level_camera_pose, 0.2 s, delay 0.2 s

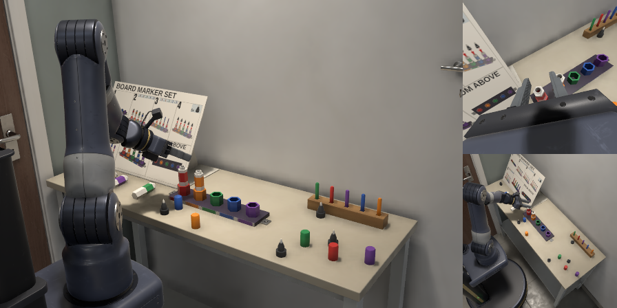R -159 554 1413, 74 53 41, 53 -9 -84, 41. Base. Camera 693, -1 37 93, 100 3 0
R460638603574553541553491416041 B500500500

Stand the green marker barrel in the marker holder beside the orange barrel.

R453641608556575535563489423041
